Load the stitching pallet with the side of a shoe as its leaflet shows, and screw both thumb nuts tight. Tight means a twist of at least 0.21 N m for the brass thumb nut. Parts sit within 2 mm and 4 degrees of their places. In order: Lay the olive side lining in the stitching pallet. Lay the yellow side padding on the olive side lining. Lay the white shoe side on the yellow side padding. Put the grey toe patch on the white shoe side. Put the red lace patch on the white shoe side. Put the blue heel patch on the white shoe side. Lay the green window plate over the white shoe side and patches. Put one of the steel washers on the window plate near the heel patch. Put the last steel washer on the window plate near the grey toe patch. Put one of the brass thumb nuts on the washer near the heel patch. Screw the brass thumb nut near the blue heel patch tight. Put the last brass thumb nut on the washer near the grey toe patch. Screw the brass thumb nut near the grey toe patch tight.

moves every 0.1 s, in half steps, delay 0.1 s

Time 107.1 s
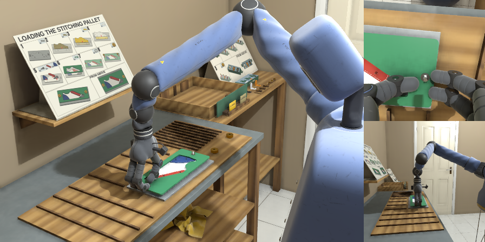C522 R464693586500600500446500416017t500480659i515519660m485518660e554567634

R501460498e509482496
R501460498e509484496
R500468498
R500478498
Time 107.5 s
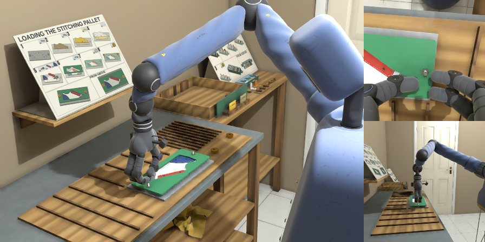C522 R465686585499600500446500416017t500480659i515519660m485519660e556562633

R501488498
hold
hold
hold
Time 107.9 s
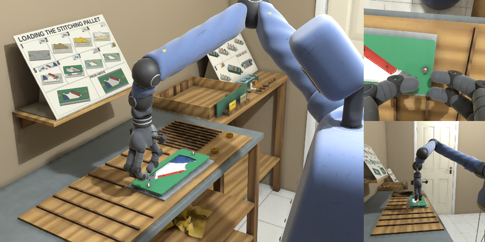C522 R464683586500600500446500416017t500480659i515519660m485519660e557560633

Rt500498502i500502502m500502503
Rt500485513i500515512m500516513
Rt500459521i500541520m500541520
Rt500442516i500554516m500554516
Rt500448504i500548505m500548505
Rm500528499
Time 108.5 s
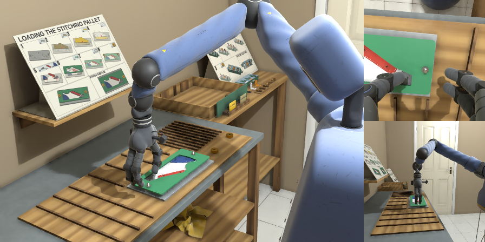C522 R464683586500600500446500416094t500441680i515557681m485557681e557561633

Rt500486496i500516497m500516497
Ri500510498m500509498
Rt500496499i500506499
R502492501500496500500t500509500i500493499m500494499
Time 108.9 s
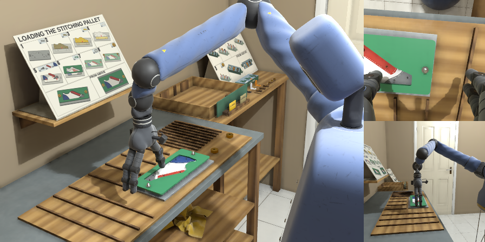C522 R464683586500600500446500416152t500409677i515588678m485588679e557561633

R512484514500486500500t500513500i500488500m500489500
R527480532500470500500t500512500i500489500m500489500
R545486555500452500500t500509500i500489500m500489500e559492520
R557494570500438500500t500507500i500489500m500489500e572494525
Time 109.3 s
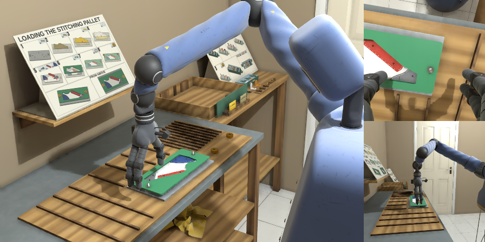C522 R467681589500600500457500410136t500421677i515579678m485579679e562559634

R563496577500430500500t500506500i500489500m500489500e579498526
R564496581502426500500t500505500i500489500m500489500e581500525
R563498579502426500500t500506500i500489500m500489500e580502521
R563498579502428500500t500507500i500489500m500489500e577504520
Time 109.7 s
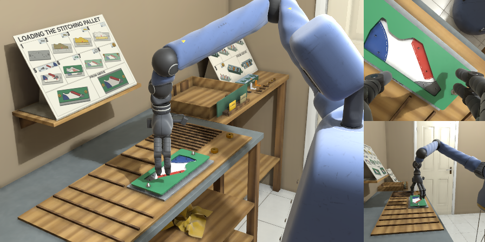C522 R480680607499600500507500400114t500429677i515565678m485565678e579558640

R566496580502428500500t500508500i500488500m500489500e577506518
R565496579502428500500t500509500i500488500m500489500e574506514
R563498577502428500500t500509500i500488500m500489500e569508512
R561496578502428500500t500509500i500488500m500488500e566508508
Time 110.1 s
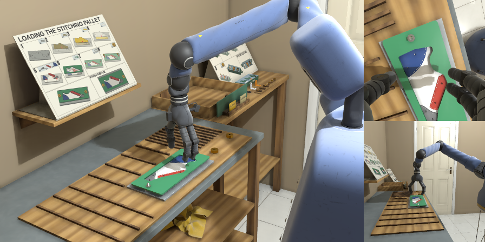C522 R495680625499600499559500419091t500438677i515551678m485552678e598559643

R561496578502430500500t500509500i500488500m500488500e564508507
R560496576502430500500t500509500i500488500m500488500e561510505
R560496576502430500500t500511500i500488500m500487500e557510504
R560498576502430500500t500512500i500494500m500494500e555516507
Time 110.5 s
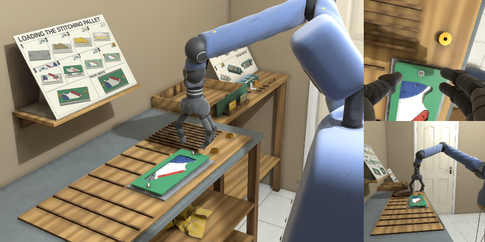C522 R508680643499600499593500462066t500449677i515537678m485538679e613560645

R560496576502432500500t500512500i500494500m500494500e557530513
R560496574502434500500t500513500m500496500e555542515
R558498574502434500500t500502499i500498499m500497499e551546514
R558498574504434499500t500504499i500495499m500495499e547544513
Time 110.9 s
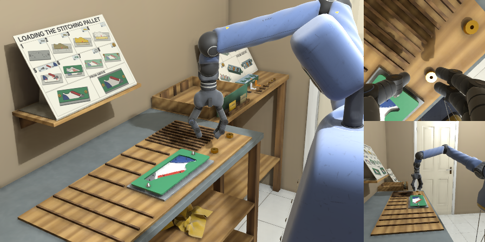C522 R522680660499600499599501514042t500464677i515528678m485529678e627566647

R557502572504434499500i500499500m500499500e542544512
R555508571502434500500t500506499i500498500m500498500e538544511
R549514564502442500500t500506499i500498499m500498499e530544511
R539516550502454500500t500500501i500501500m500501500e521536509
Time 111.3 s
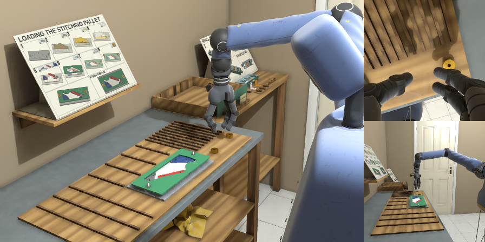C522 R534682677499600499579501561035t500468676i515526678m485526678e638576649

R529514534502466500500t500501500i500499500m500499500e512528507
R520510522504478499500t500501501i500502501m500502501
R511504512504488499500
Rt500501500
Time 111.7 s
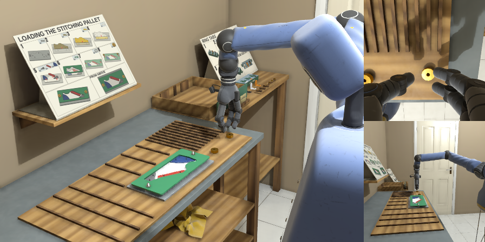C522 R541686686500600499560501580032t500471676i515525678m485526678e643582651

hold
hold
R505510495500500500500
R508524492
